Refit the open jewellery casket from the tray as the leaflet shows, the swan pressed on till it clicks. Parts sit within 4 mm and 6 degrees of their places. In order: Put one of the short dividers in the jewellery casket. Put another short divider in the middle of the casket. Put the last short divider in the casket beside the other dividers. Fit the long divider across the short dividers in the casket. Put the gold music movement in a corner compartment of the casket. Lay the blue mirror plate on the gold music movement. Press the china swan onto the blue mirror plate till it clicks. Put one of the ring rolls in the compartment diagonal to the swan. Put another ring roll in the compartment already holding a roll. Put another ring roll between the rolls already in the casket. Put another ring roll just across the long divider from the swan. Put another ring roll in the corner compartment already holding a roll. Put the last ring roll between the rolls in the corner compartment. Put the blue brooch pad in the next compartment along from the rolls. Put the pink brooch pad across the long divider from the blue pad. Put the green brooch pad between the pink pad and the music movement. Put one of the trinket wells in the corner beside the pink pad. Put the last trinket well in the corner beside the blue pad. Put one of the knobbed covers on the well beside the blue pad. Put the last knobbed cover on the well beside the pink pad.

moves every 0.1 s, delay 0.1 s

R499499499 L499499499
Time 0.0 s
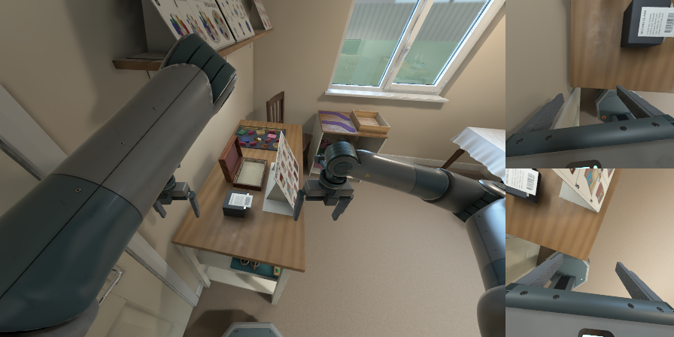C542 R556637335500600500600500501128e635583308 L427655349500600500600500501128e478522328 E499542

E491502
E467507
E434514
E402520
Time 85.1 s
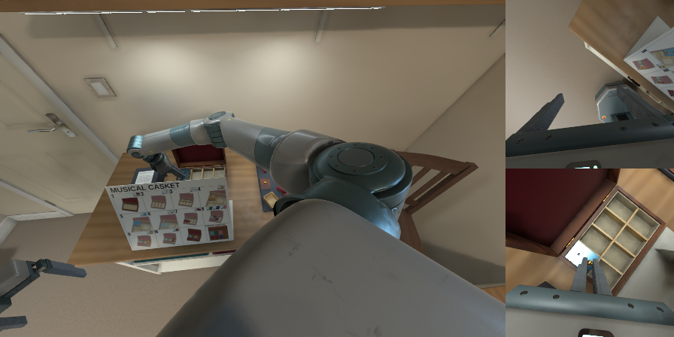C552 R412681376525595518558500419012e478593361 L364651253500600500564500577128e413519279 E450552

R500504499
R500505499500500500500
R500504499
R501505498
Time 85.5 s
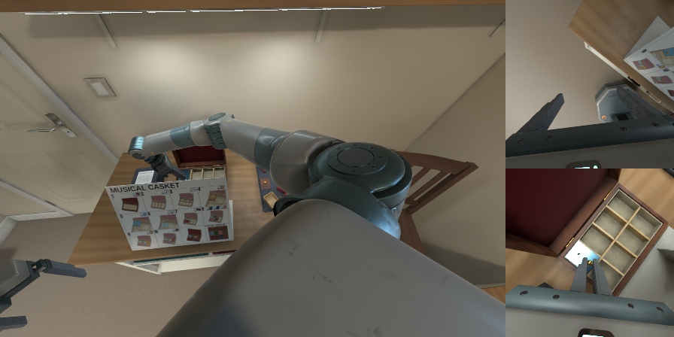C552 R412683377525595518558500419012e477594360 L364651253500600500564500577128e413519279 E450552

R501505498
R501505499
hold
hold
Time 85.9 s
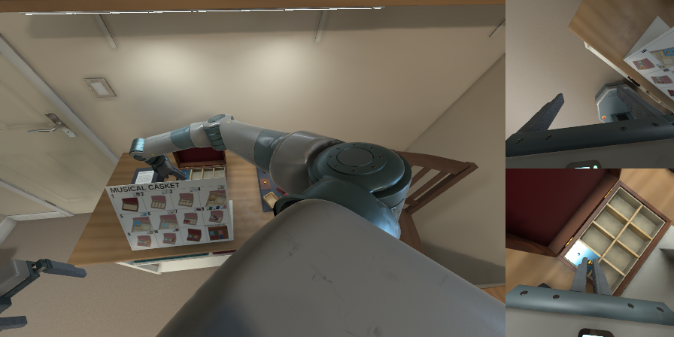C552 R412685377525595518558500419013e477595360 L364651253500600500564500577128e413519279 E450552

hold
hold
R501499498
R501498497
hold
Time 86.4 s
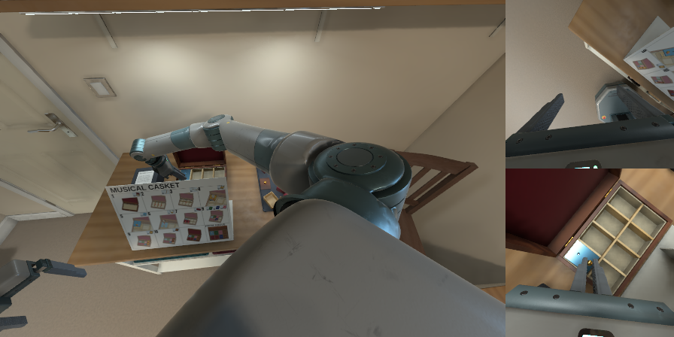C552 R412685376525595518558500419013e477595359 L364651253500600500564500577128e413519279 E450552

hold
R500497498498500500500
R500498499496500500500
R500498499495500500500
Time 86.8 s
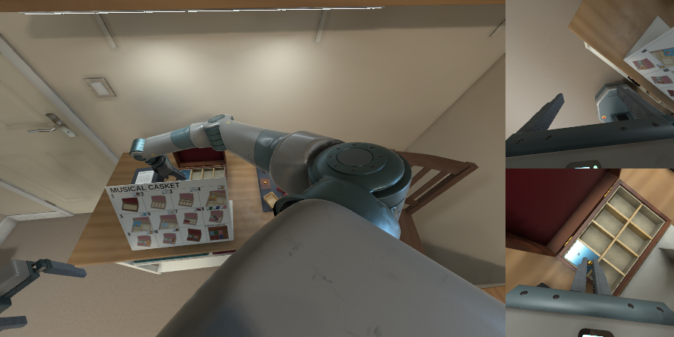C552 R412685376525595517558499419013e477595359 L364651253500600500564500577128e413519279 E450552

R501500499494500500500
R501500499495500500500
hold
hold
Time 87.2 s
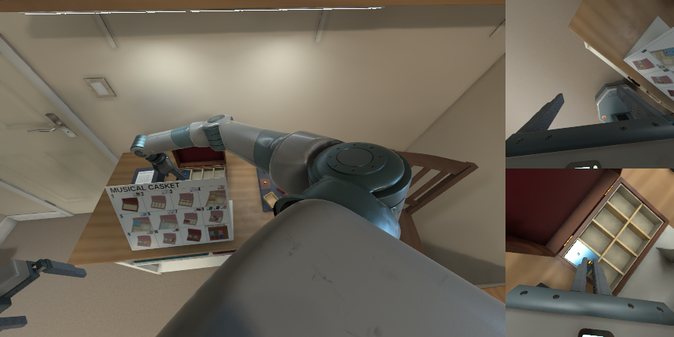C552 R412685376525596510558494419013e476595359 L364651253500600500564500577128e413519278 E450552

hold
R501498499500500500510
R501498499500500500508
hold
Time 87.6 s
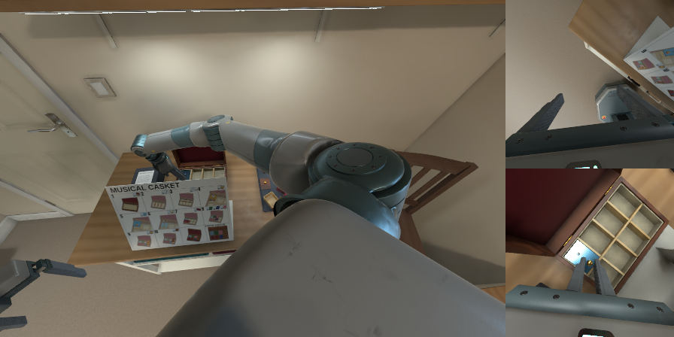C552 R412685376525596510558493419022e476595359 L364651253500600500564500577128e413519279 E450552

hold
R501497499500501500500
R501490499501502500500
R505482499501505501500
R523479496502513502500
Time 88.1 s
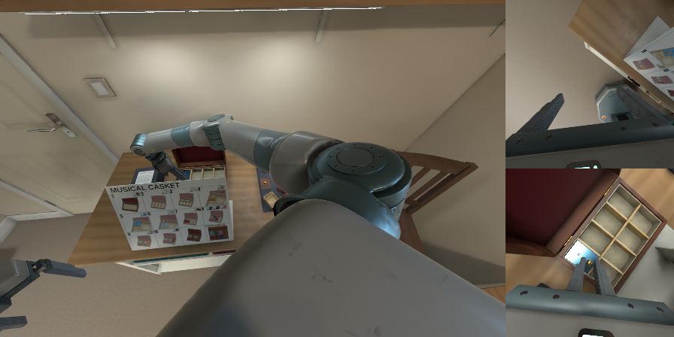C552 R412684376525596510557493418021e476595359 L364651253500600500564500577128e413519279 E450552

R544482494503522504500
R564489492504528504500
R576495490504530505500
R581499488503531504500
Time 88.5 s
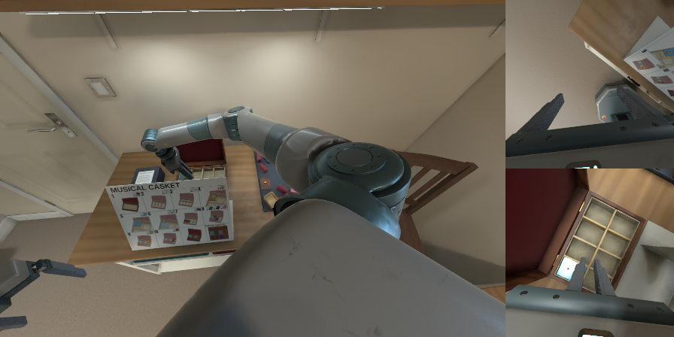C552 R427678374523597508535499406021e491594369 L364651253500600500564500577128e413519278 E450552

R582500488503532504500
R581500487503533503500
R581500487503533503500
R581500485502533503500
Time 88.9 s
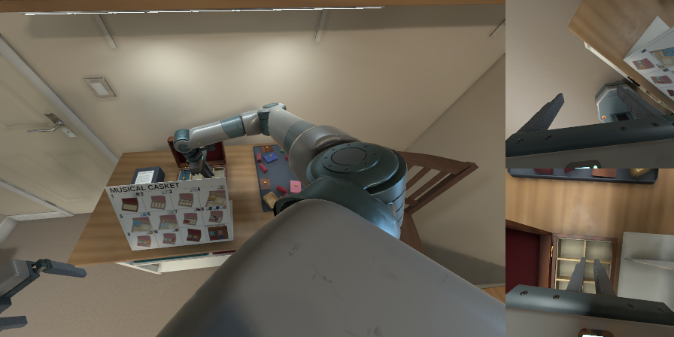C552 R453679371519598505498505400021e520596378 L364651253500600500564500577128e413519278 E450552

R581500484502533503500
R581500482502533502500
R580500481502533502500
R579500479501533502500
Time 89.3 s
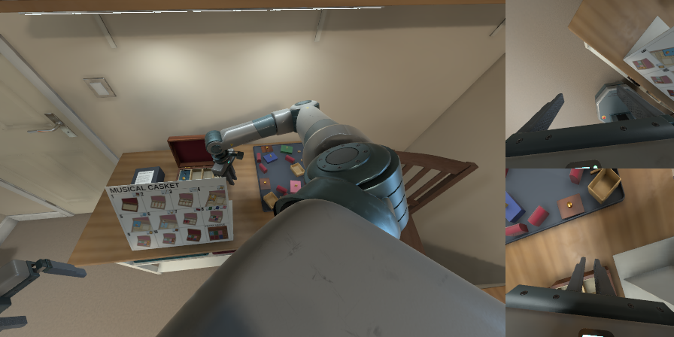C552 R481679366516599501460507409021e548594379 L364651253500600500564500577128e412519278 E450552

R579499478501533502500
R578499476501533501500
R577499475501533501503
R577500473500533501500
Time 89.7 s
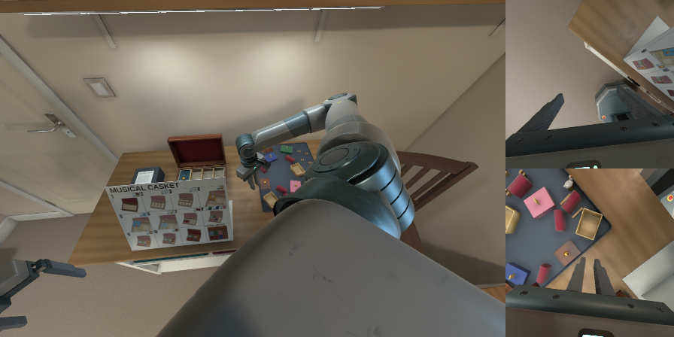C552 R507679359513599497428507431021e575586375 L364651253500600500564500577128e412519278 E450552

R577500472500533501500
R577499472500532500500
R575499472500531500500
R569502474500529500500
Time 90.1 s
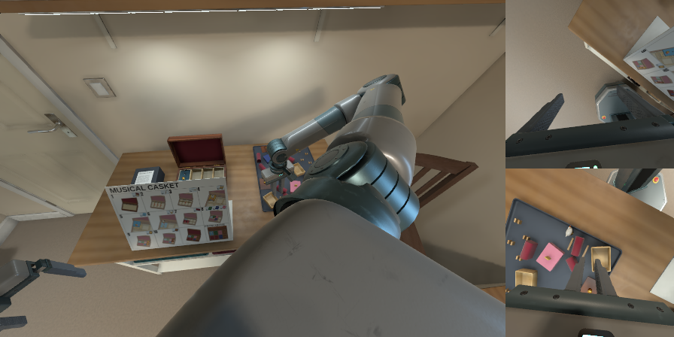C552 R534680350510599493407507464024e595569369 L363651253500600500564500577128e412519278 E450552

R560505477499526500500
R542508484499521500500
R524510491499516499500
hold
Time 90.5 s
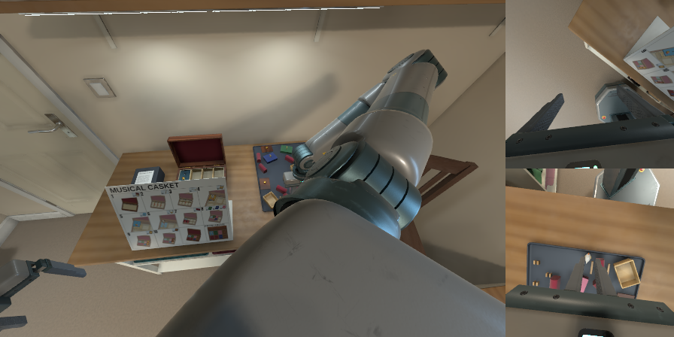C552 R552682344507599490400506493024e604553364 L363651253500600500564500577128e411519279 E450552

R503504498
hold
hold
hold
hold
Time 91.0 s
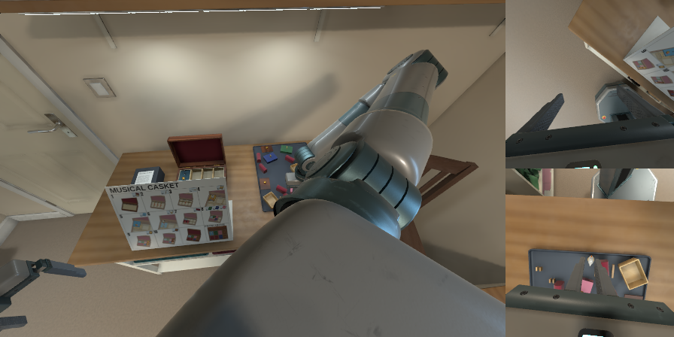C552 R554684343507599489400507498024e604554363 L363651253500600500564500577128e412519279 E450552

hold
R499499499
hold
R499499498
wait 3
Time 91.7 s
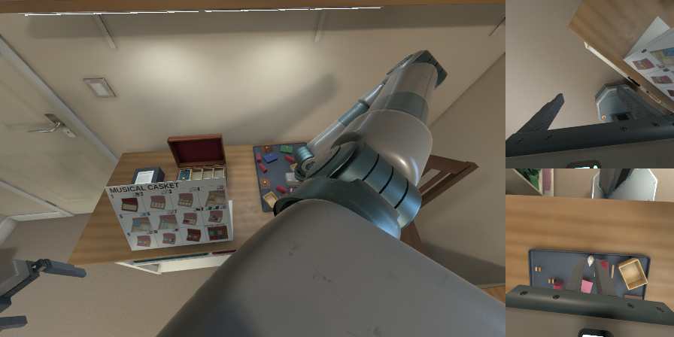C552 R554684343507599489400507498024e604554363 L363651253500600500564500577128e412519279 E450552

R500507499501501500500
R501514499
R501519499
R501518499
R501512499
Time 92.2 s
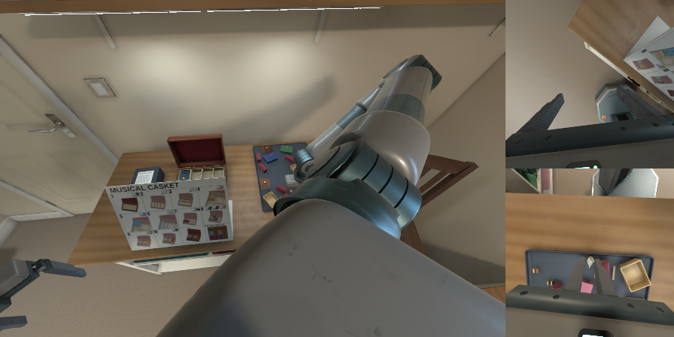C552 R554687343507599490400507499024e603557364 L363651253500600500564500577128e412519279 E450552

R500506499501500500477
R499502498
R498500498
hold
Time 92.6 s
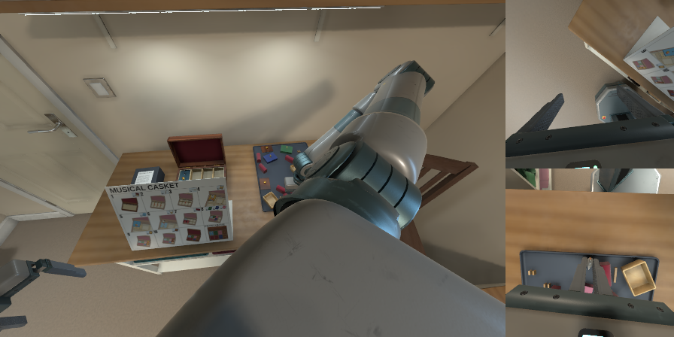C552 R554691343507599490400507499014e603560364 L363651253500600500564500577128e412519278 E450552

hold
hold
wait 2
R500489499
R498477500500499501500
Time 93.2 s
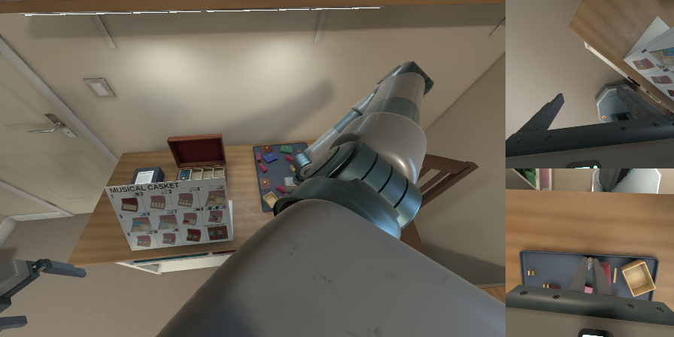C552 R553691343507599490400507499014e603560364 L363651253500600500564500577128e412519279 E450552

R488467504500492501500
R473464510500484501500
R452472518501479501500
R437483524501477501500
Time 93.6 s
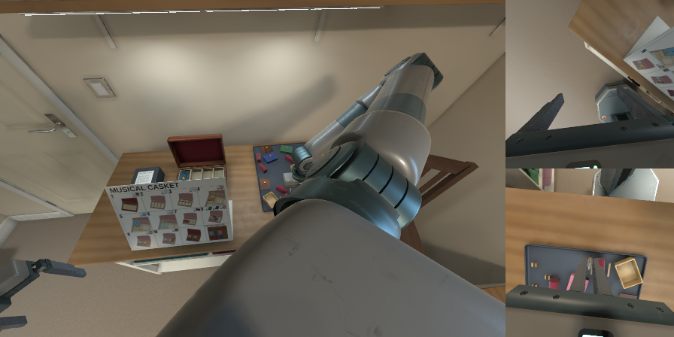C552 R549682345507599491401506491014e603555364 L363651253500600500564500577128e411519279 E450552

R426492528501476502500
R423495530501476502500e458552521
R422496530501476501500e450551522
R422496530502475501500e443546522
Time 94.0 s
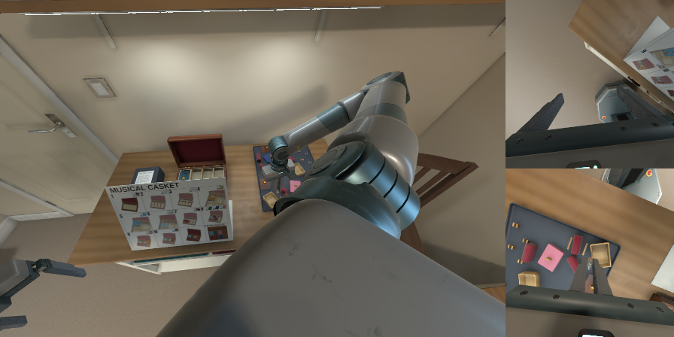C552 R527678354507600494407505464014e595569369 L363651253500600500564500577128e412519278 E450552

R421496528502475501500e438542520
R420496527502475501500
R420496525501475501500
R420496524501475500500
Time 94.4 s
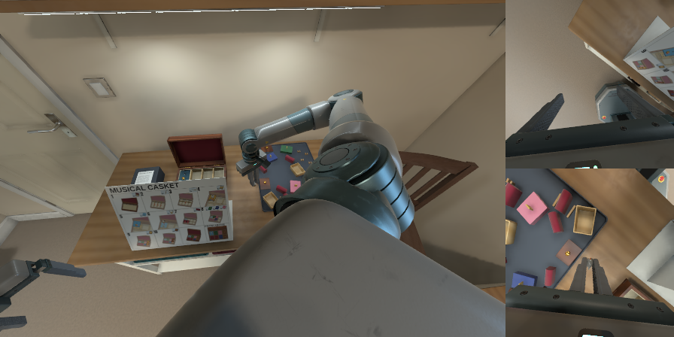C552 R500677364508600497422504438014e575584376 L363651253500600500564500577128e412519278 E450552

R420496522502475500500
R419497520502475500500
R419497518502475500500
R418497516501474500500e420507500
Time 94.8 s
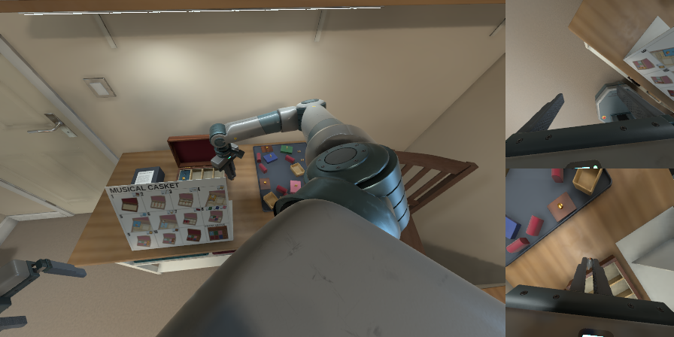C552 R472676372509600500443505418014e550593379 L364651253500600500564500577128e412519278 E450552

R418496515501474500500
R418496515502474500500
R418496515502475500500
R419497514502476500500
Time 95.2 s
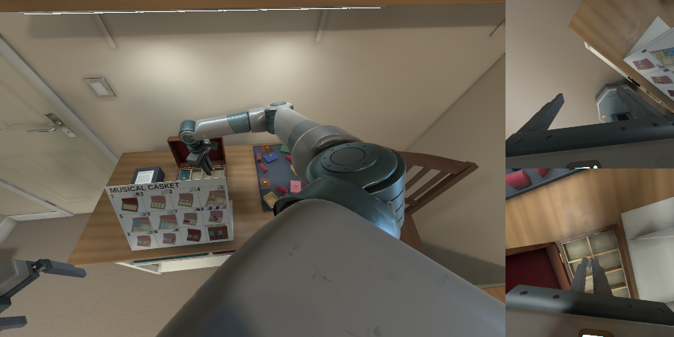C552 R441675379509599503475506403014e515595377 L364651253500600500564500577128e413519278 E450552

R424499513502477500500
R432503511502480499500
R452508508502483499500
R472511505501487500500
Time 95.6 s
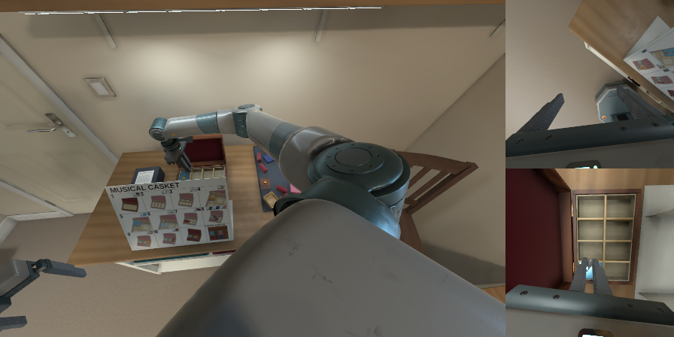C552 R418675383510599506498506400014e495593371 L364651253500600500564500577128e413519278 E450552

R489509503501492501500
hold
hold
R501500499
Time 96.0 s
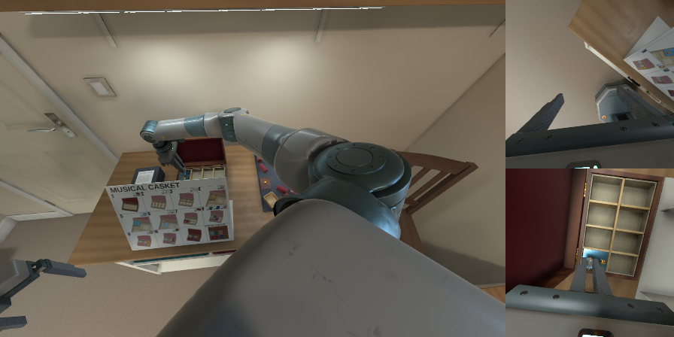C552 R411678385509599508510507401014e488593367 L364651253500600500564500577128e413519278 E450552

hold
hold
hold
R501498498501500500500
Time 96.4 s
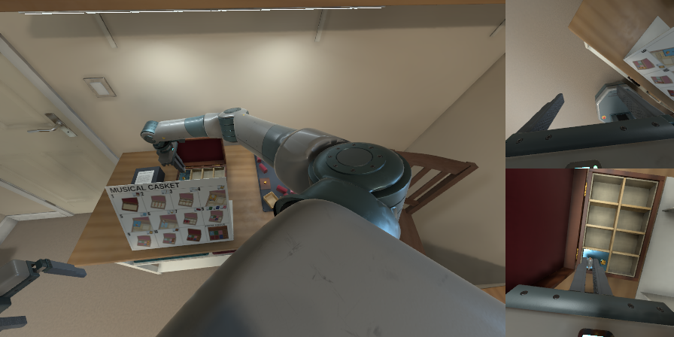C552 R411679385509599508510507401014e488593367 L364651253500600500564500577128e413519278 E450552

hold
R501499499
R501501499
R500503499
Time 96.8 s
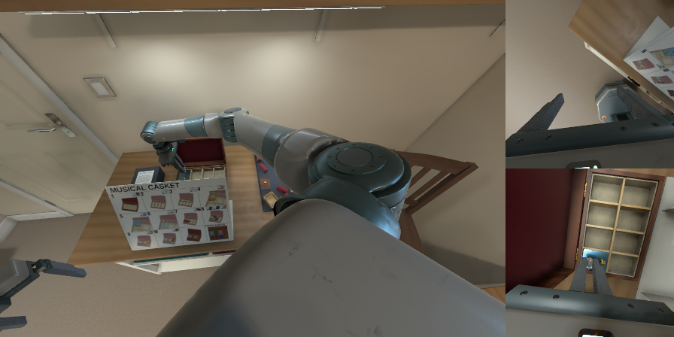C552 R411679385509599509510508401014e488593367 L364651253500600500564500577128e413519278 E450552

R500504498
R501505498
R501505499
R501505499
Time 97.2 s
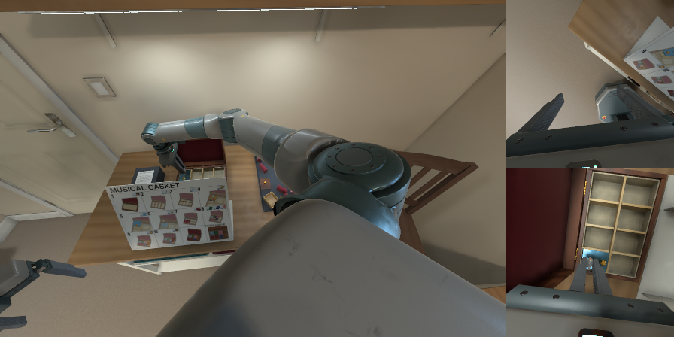C552 R411680384509599509510508401014e487594367 L364651253500600500564500577128e413519278 E450552

R500504499
R500504499
R501503499
R501502499
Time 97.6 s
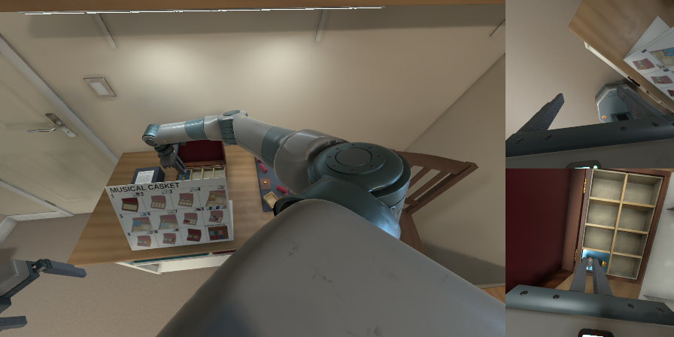C552 R411683385509599509510508401014e487595366 L364651253500600500564500577128e413519278 E450552

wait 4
R501500498
R501501498
R501503498
R501504498
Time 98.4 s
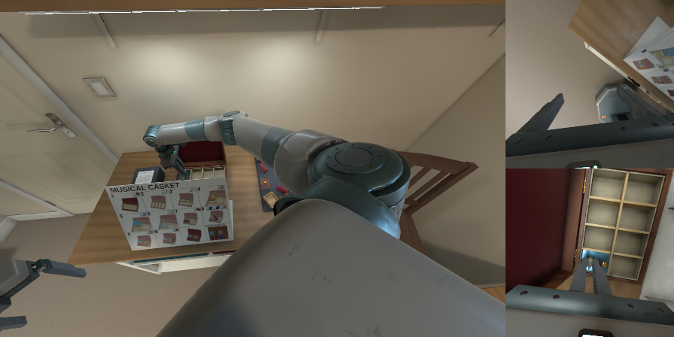C552 R411683385509599509510508401014e487596366 L364651253500600500564500577128e413519278 E450552

R501506498
R501507498
R501508498
R501510498
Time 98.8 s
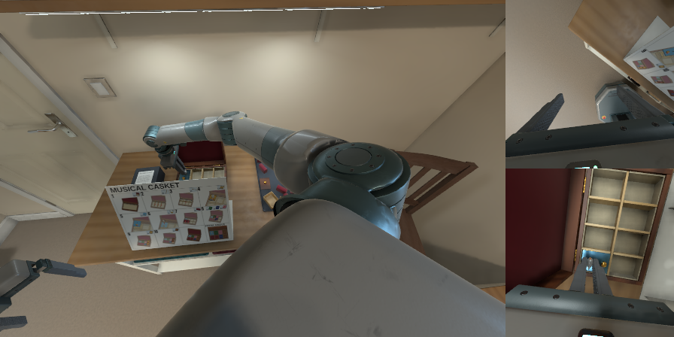C552 R410684385509599509510508401014e486596366 L364651253500600500564500577128e413519279 E450552

hold
R501509498
hold
hold
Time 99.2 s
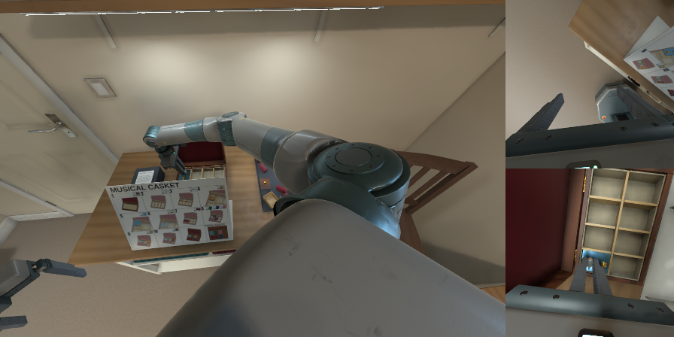C552 R410684385509599509510508401014e485596366 L364651253500600500564500577128e412519279 E450552

R501505498
R501502498500499500510
R501501498500499500509
hold
R501497498500500500500
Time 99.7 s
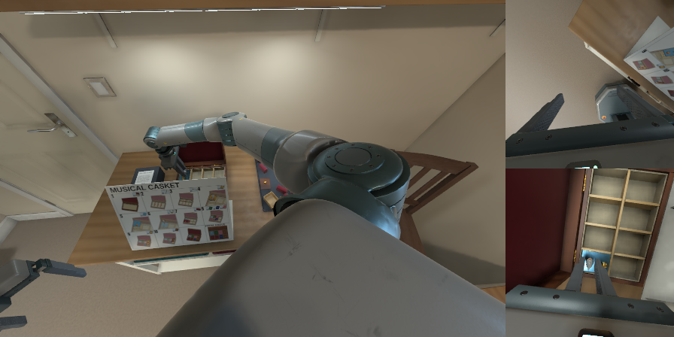C552 R411685385509599509511508401023e486596365 L364651253500600500564500577128e413519278 E450552

R502495498
R501488498
R502478499
R506470498499498500500
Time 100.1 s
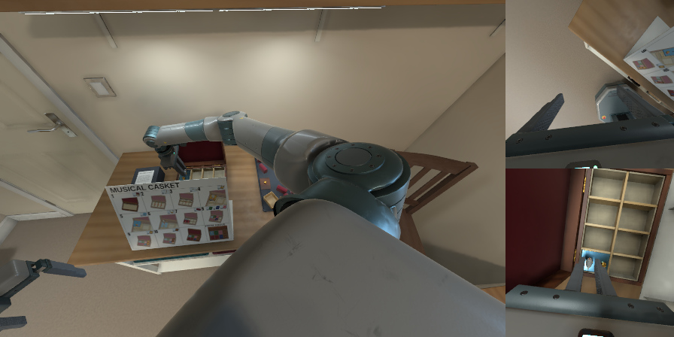C552 R411683384509599509511508401023e487596366 L364651253500600500564500577128e413519279 E450552

R516467496499496500503
R536476492498494501500
R556487488498493501504
R571497485497492501500
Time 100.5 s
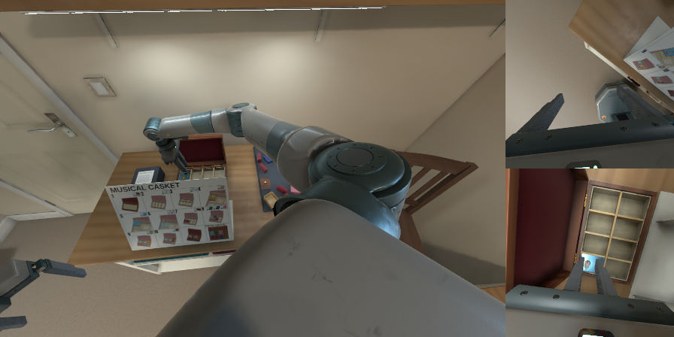C552 R418674383508599509516507401028e494591371 L364651253500600500564500577128e413519278 E450552

R577502483497491500505
R579504485497491500500
R580505487497490500505
R580505493497490500500
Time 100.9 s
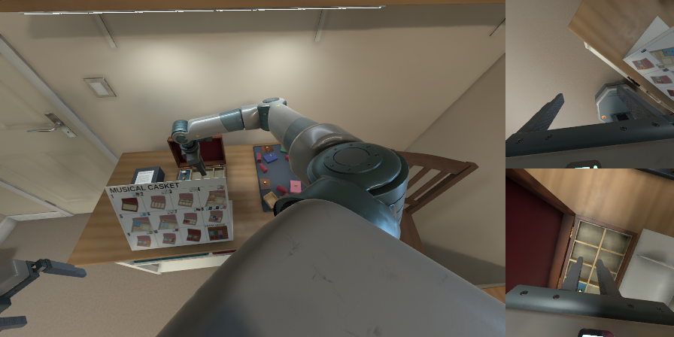C552 R447674378506600507527505404038e526591380 L364651253500600500564500577128e413519278 E450552

R580505499497490501505
R580505506497490501500
R578505512497490501505
R576505518497490501500
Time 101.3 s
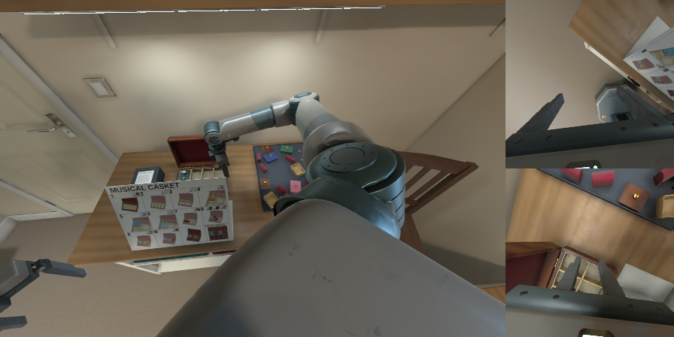C552 R470676379503600505537503407048e547588382 L364651253500600500564500577128e412519278 E450552

R575504523497490501505
R573504527497491501500
R571504529498491501503
R566506529498492501500
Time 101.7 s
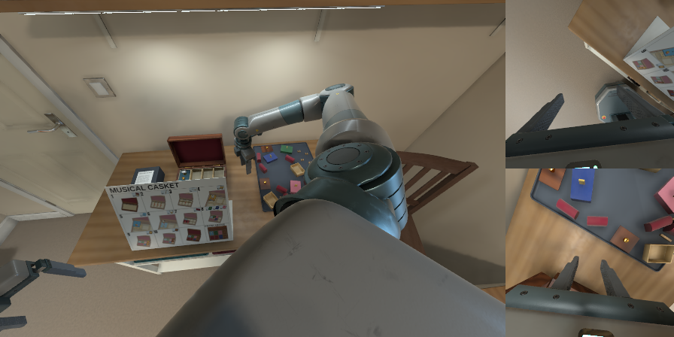C552 R495678387502600502548501412056e570580379 L364651253500600500564500577128e412519278 E450552

R558507525499493501503
R541510518499494501500
R525512510499495501500
R511509504
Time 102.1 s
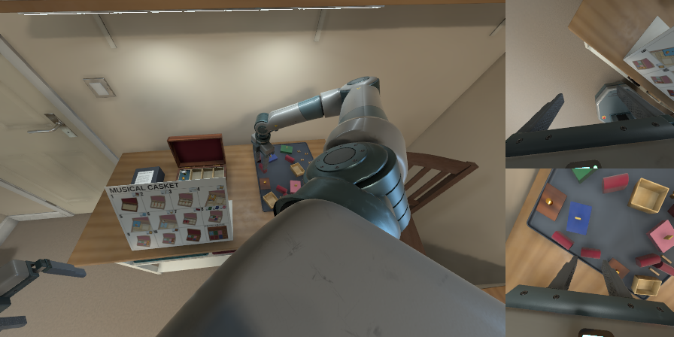C552 R513681396500600500555500417059e584572374 L363651253500600500564500577128e412519278 E450552

hold
R502501499
hold
hold
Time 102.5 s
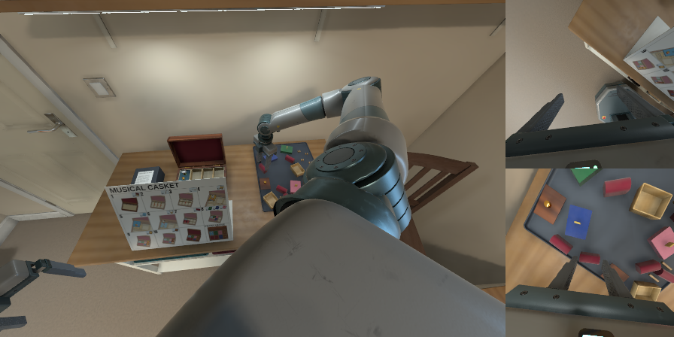C552 R515684397500600499557500418059e586572374 L364651253500600500564500577128e412519278 E450552

hold
R500504499501500499500
R499509499
R499510499
R500508500
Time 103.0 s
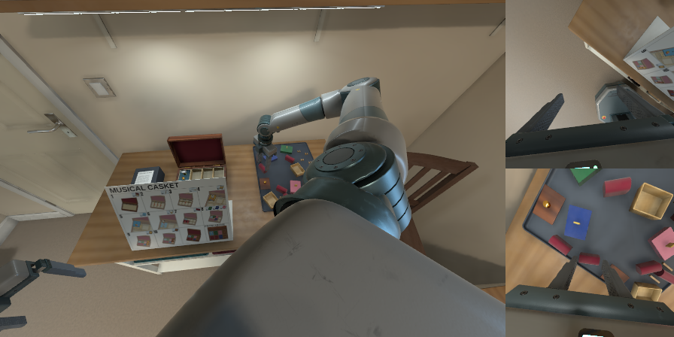C552 R515685397500600500557500418059e585573374 L363651253500600500564500577128e412519278 E450552

R500505499
hold
hold
hold
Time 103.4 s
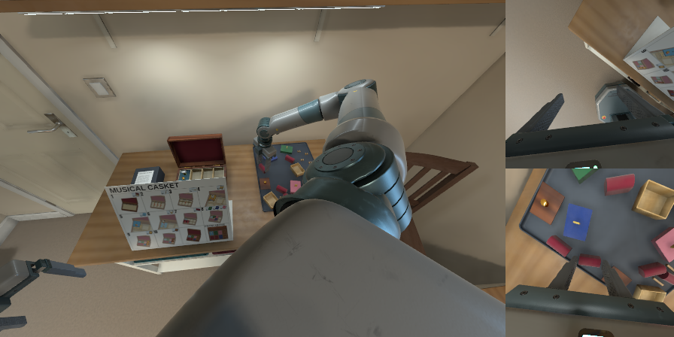C552 R515688397501600500557500418059e584575374 L364651253500600500564500577128e412519278 E450552

R500499499500500500481
hold
hold
hold
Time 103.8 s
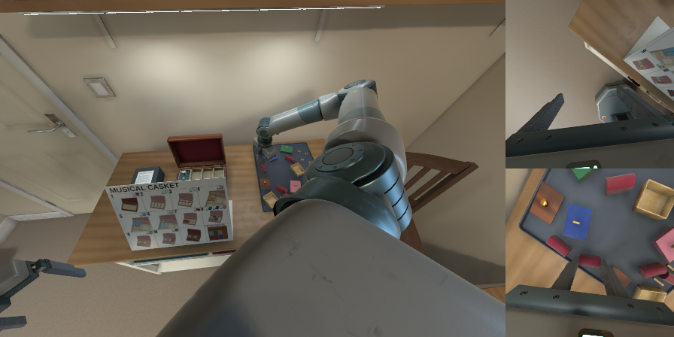C552 R515688397501600500557500418052e584575374 L363651253500600500564500577128e412519278 E450552

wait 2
R500488498
R498477498501499500500
R486466495501492500500
R471464489500483500500
R450472483500478500500e469507513
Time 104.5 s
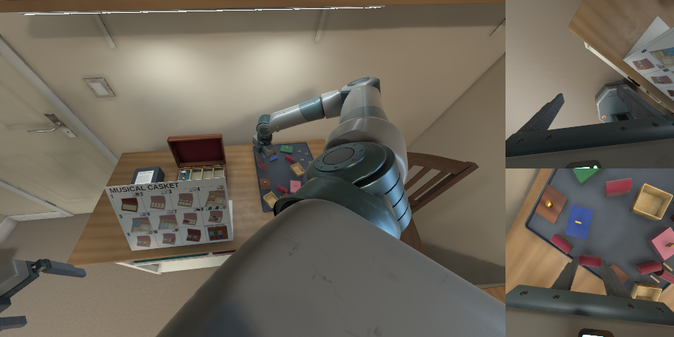C552 R514682396500600501559500419052e585572374 L363651253500600500564500577128e412519278 E450552

R434484479500477500500
R423492476500476499500
R420496475500475499500
R419497474500475500500
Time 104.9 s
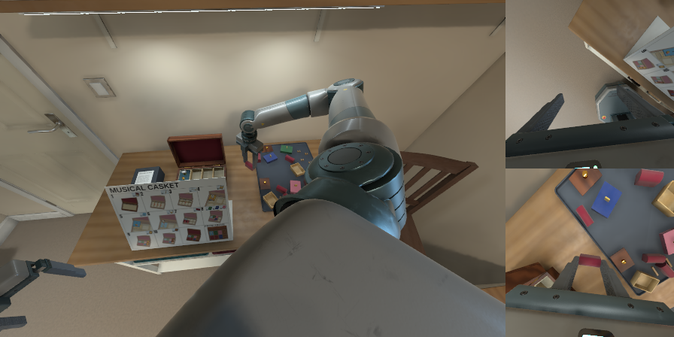C552 R491675389501600500580500440052e567579380 L363651253500600500564500577128e412519278 E450552

R420497474500475501500
R420497473500475501500
R420497474500475500500
R420497474500475500500e419512498
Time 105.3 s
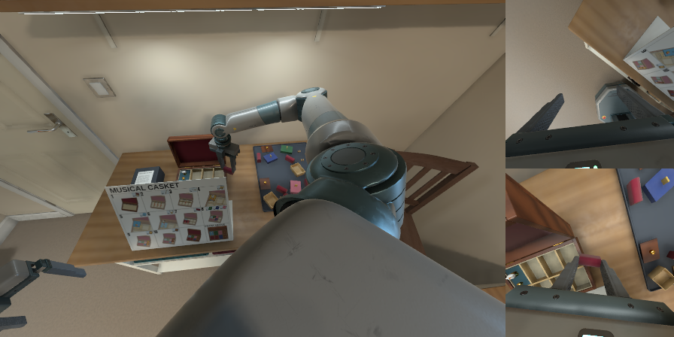C552 R467674382500600500593500463052e549585382 L364651253500600500564500577128e412519278 E450552

R420497474501476500500
R425499475501477501500
R434503478501480501500
R453507484500483501500
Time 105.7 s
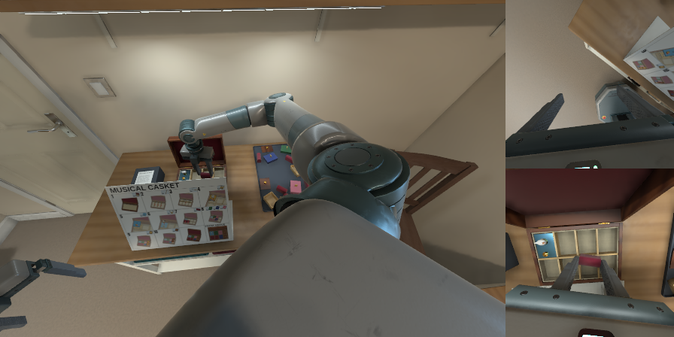C552 R440674373501600500600499492052e522589381 L364651253500600500564500577128e413519278 E450552

R472511490500487501500
R488509495501492501500
hold
hold
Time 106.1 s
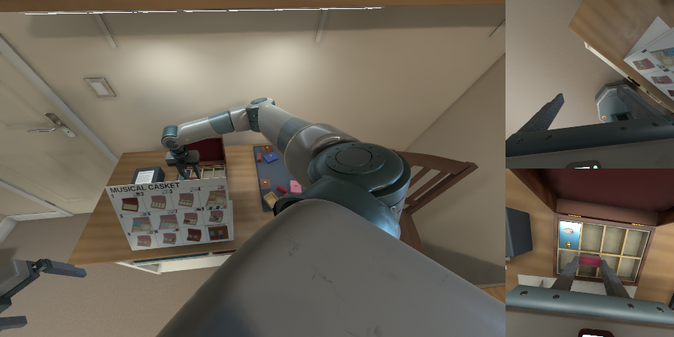C552 R427678370501600500600499509052e510591377 L364651253500600500564500577128e413519279 E450552

hold
hold
R500498499499500499500
R501497498498500499500
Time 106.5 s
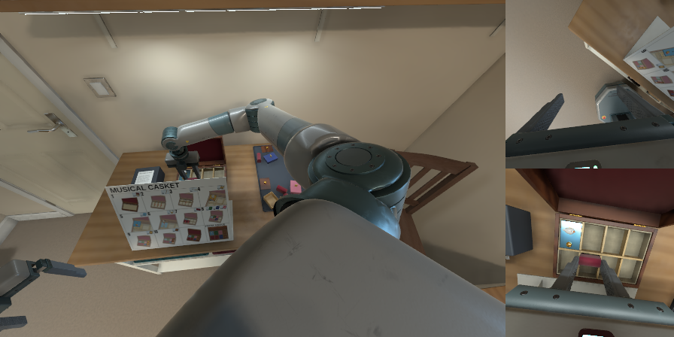C552 R427678370500600501600500510052e510591377 L364651253500600500564500577128e413519278 E450552

R501497498497500499500
R501499498
R500501499
R500503498
